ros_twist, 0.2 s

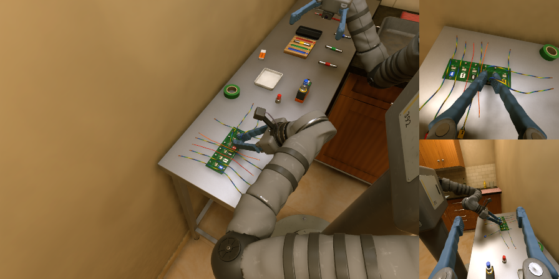R 318 -348 1137, 27 96 -7, 96 -27 5, 124. L 452 -58 899, 71 -17 -68, -23 -97 1, 9. Camera 364 403 1539, 23 -55 -80, -94 -33 -4

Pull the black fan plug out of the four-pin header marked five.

right_twist: {linear: {x: 0.000, y: 0.000, z: 0.000}, angular: {x: 0.00, y: 0.00, z: 0.00}}
right_gripper: {position: 0.124}
left_twist: {linear: {x: 0.052, y: 0.104, z: -0.001}, angular: {x: 0.00, y: 0.00, z: 0.00}}
left_gripper: {position: 0.005}
